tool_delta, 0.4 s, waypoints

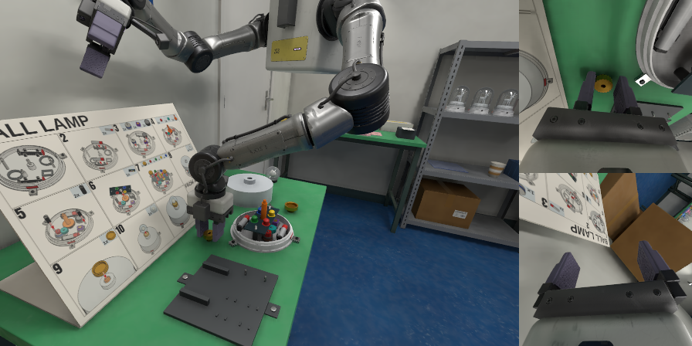R -307 -23 507, -2 76 -65, 63 -50 -60, 94. L -96 353 502, 0 100 0, 94 0 -34, 32. Base. Camera 380, 2 36 93, 100 -7 0

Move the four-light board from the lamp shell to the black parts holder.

L530534436500500500533 B500500500
